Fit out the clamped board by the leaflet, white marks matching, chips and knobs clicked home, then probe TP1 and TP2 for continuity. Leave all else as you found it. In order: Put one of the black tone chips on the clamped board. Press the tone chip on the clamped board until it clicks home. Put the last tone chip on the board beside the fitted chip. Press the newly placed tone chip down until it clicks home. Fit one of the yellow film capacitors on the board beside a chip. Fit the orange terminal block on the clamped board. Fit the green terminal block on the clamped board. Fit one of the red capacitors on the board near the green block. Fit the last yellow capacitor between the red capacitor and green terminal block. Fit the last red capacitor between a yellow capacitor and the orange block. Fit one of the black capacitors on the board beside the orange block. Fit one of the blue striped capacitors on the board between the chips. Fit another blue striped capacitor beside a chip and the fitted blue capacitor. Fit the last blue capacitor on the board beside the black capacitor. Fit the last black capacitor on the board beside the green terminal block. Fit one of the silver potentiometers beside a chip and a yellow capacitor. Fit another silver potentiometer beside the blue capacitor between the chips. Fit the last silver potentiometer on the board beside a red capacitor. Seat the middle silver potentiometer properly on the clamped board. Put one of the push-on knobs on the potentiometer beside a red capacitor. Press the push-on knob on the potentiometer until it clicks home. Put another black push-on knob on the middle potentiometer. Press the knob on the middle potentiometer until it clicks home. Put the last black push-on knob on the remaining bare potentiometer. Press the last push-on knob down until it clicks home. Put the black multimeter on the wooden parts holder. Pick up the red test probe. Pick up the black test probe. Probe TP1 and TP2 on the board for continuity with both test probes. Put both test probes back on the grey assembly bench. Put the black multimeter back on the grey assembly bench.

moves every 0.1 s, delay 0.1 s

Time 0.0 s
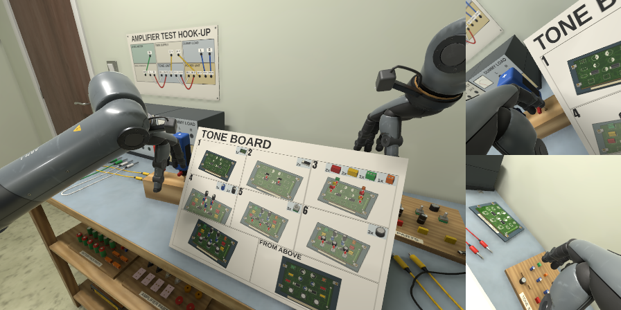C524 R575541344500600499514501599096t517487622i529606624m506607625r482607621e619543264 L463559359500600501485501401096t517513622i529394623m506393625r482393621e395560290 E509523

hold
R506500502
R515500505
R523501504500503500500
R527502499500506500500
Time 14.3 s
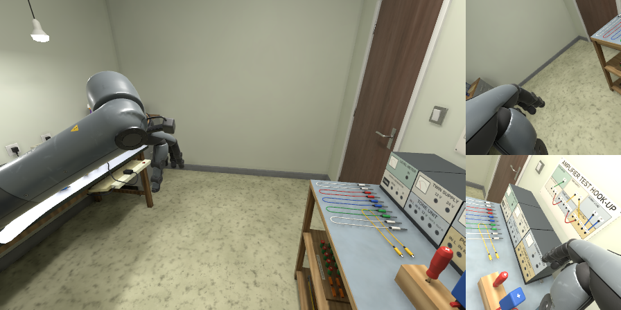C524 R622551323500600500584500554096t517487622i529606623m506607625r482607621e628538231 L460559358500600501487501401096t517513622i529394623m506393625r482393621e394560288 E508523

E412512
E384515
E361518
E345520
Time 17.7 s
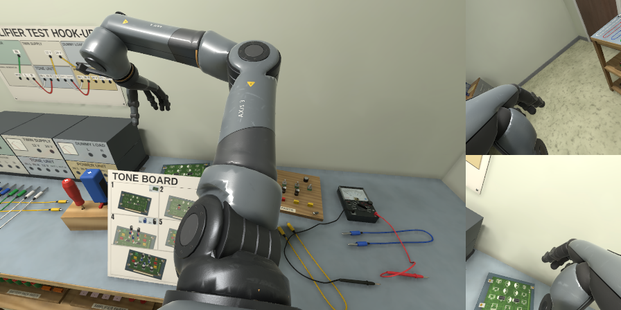C536 R436567400500600500533500594096t517487622i529606623m506607625r482607621e512522346 L371554181499600500599501489096t517513622i529394623m506393625r482393621e443555116 E417535

R544522517500518500500
R545522515500518500500
R545522514500518500500e509496495
R545522513500518499500
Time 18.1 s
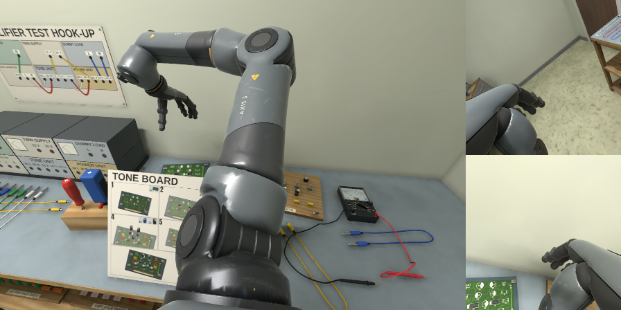C536 R455577408499600500558500582096t517487622i529606623m506607625r482607621e518518342 L371554181499600500599501489096t517513622i529394623m506393625r482393621e443555116 E417535

R545522511500518499500
R546522509500516500500
R547522508500512500500
R547522506500508500500
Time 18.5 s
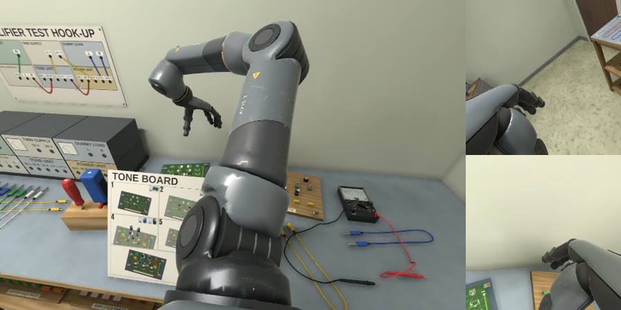C536 R474587413500600500577500564096t517487622i529606623m506607625r482607621e521516340 L371554181499600500599501489096t517513622i529394623m506393625r482393621e443555116 E417535

R547522505500505500500
R548522504e512496492
R547522503e513497492
R547522502
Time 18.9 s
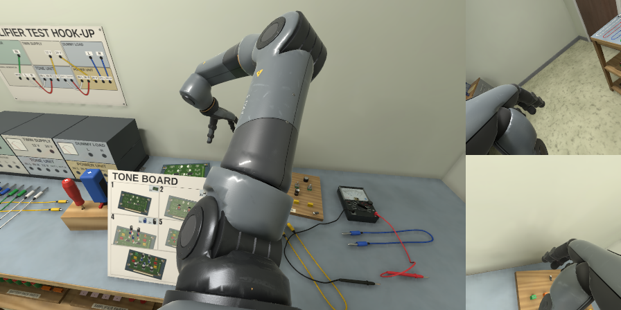C536 R495597416499600500582501557096t517487622i529606623m506607625r482607621e525513337 L371554181499600500599501489096t517513622i529394623m506393625r482393621e443555116 E417535

R548522500500500499500
R548521499
R547521498
R547522496e509502496
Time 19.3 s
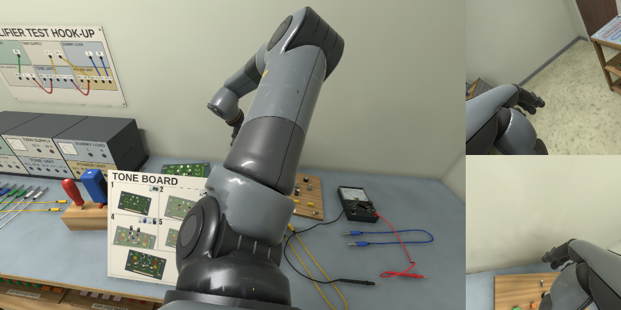C536 R515607416500600500582500557096t517487622i529606623m506607625r482607621e529512334 L371554181499600500599501489096t517513622i529394623m506393625r482393621e443555116 E417535

R547522495
R545520495
R541517494500500500500
R532514494
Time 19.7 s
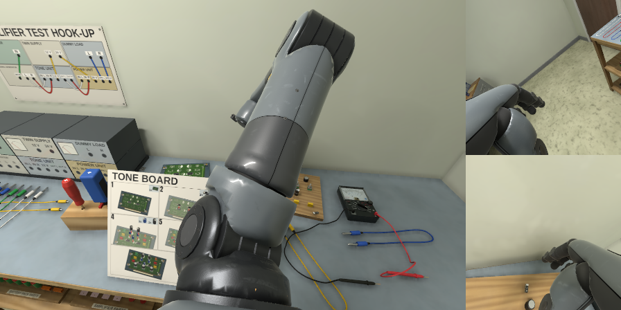C536 R535616415500600500582500557096t517487622i529606623m506607625r482607621e532513333 L371554181499600500599501489096t517513622i529394623m506393625r482393621e442555116 E417535

R524510495e497499502
R513505497
hold
hold
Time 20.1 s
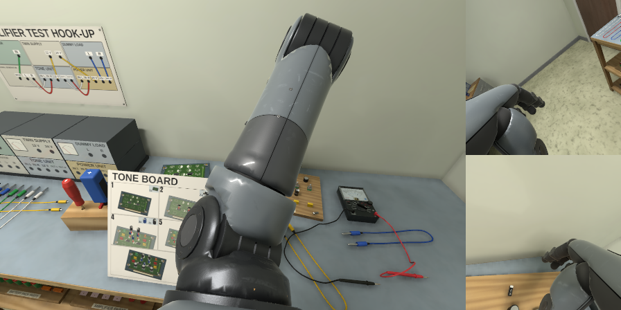C536 R546621413500600500582500557096t517487622i529606623m506607625r482607621e532513333 L371554181499600500599501489096t517513622i529394623m506393625r482393621e442555116 E417535

hold
hold
Rm500493500r500499500
Rm500467495r502480501
Rm500444474r504448488
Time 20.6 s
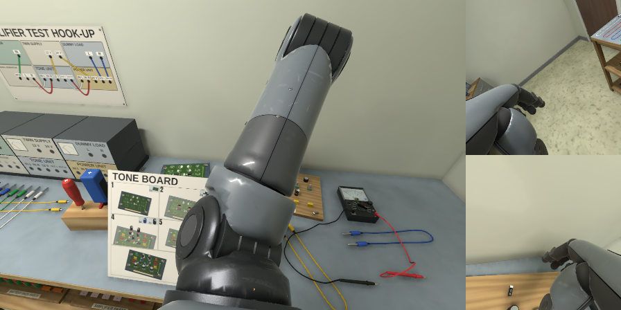C536 R546621413500600500582500557096t517487622i529606623m506606625r482607621e532513333 L371554181499600500599501489096t517513622i529394623m506393625r482393621e443555116 E417535

Ri500499500m500448458r505437459
Rm500470460r503456448
Rr501483459
Rm500497492
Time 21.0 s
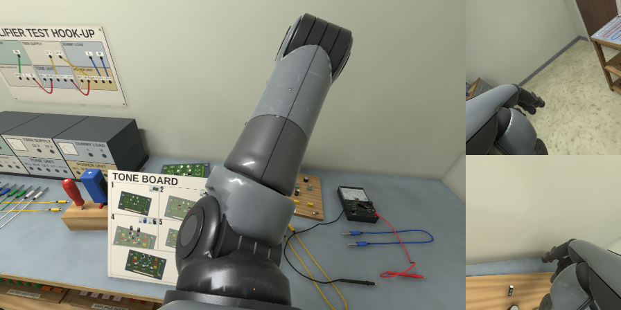C536 R546621413500600500582500557072t517487622i529605624m506546587r487542586e532513333 L371554181499600500599501489096t517513622i529394623m506393625r482393621e443555116 E417535

Rm500499494r500500494
Rt500503501i499492502
R500503501t500508502i499487502
R500506503t500511502i499484499
